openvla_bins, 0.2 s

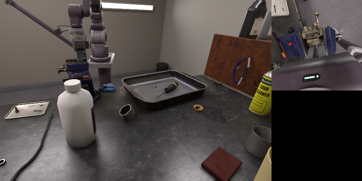R -274 -107 749, -5 91 41, -43 -40 81, 11. Camera 1256, 3 -89 -46

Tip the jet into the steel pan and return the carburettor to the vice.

131 127 129 128 128 128 0
